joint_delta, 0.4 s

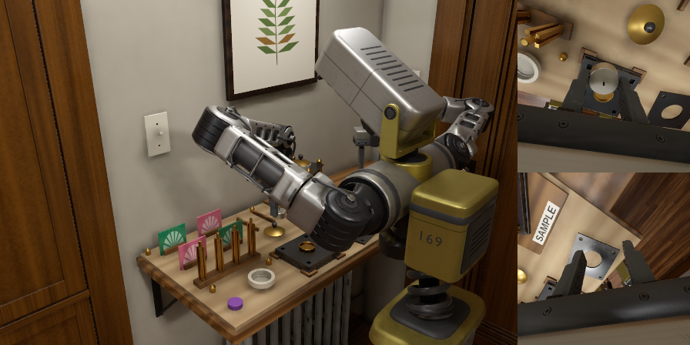R joints 138 83 -123 125 -77 98 -93, 319 -340 184, 0 0 -100, -71 -70 0, 48. L joints 117 12 -113 100 -66 70 -97, 391 3 139, 1 0 -100, 8 -100 0, 37. Torso joints 419. Base. Camera -369 841 702, 66 -66 -37, -71 -70 -2

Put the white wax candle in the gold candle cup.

R501500500500501501500500 L488435477624433404683498 B500500500
